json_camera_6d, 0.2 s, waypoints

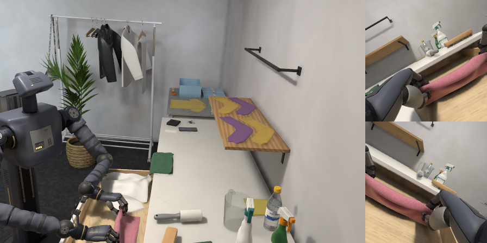R -301 529 1357, 49 73 48, 87 -47 -17, 0, tips 16 43 122, 16 59 126, 4 56 124, -13 52 122, -27 53 109. L -303 461 1541, 49 87 11, -87 47 17, 0, tips 18 -44 122, 24 -59 126, 4 -57 125, -12 -53 122, -27 -54 109. Base. Camera 1042, 6 -93 -35
{"right": {"position": [-0.301, 0.529, 1.357], "rotation": [-0.099, -0.501, 0.860, 0.868, -0.467, -0.172], "gripper": 0.000, "thumb": [0.016, 0.043, 0.122], "index": [0.016, 0.059, 0.126], "middle": [0.004, 0.056, 0.124], "ring": [-0.013, 0.052, 0.122], "little": [-0.027, 0.053, 0.109]}, "left": {"position": [-0.303, 0.461, 1.541], "rotation": [-0.099, 0.177, -0.979, -0.867, 0.467, 0.172], "gripper": 0.000, "thumb": [0.018, -0.044, 0.122], "index": [0.024, -0.059, 0.126], "middle": [0.004, -0.057, 0.125], "ring": [-0.012, -0.053, 0.122], "little": [-0.027, -0.054, 0.109]}, "base": [0.000, 0.000, 0.000]}

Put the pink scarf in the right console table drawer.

{"right": {"position": [-0.312, 0.537, 1.360], "rotation": [-0.098, -0.501, 0.860, 0.872, -0.460, -0.169], "gripper": 0.000, "thumb": [0.019, 0.070, 0.108], "index": [0.020, 0.036, 0.117], "middle": [0.004, 0.049, 0.121], "ring": [-0.012, 0.051, 0.121], "little": [-0.027, 0.054, 0.109]}, "left": {"position": [-0.314, 0.469, 1.543], "rotation": [-0.099, 0.176, -0.979, -0.872, 0.459, 0.170], "gripper": 0.000, "thumb": [0.020, -0.069, 0.108], "index": [0.020, -0.039, 0.117], "middle": [0.005, -0.048, 0.120], "ring": [-0.013, -0.053, 0.122], "little": [-0.027, -0.054, 0.109]}, "base": [0.000, 0.000, 0.000]}
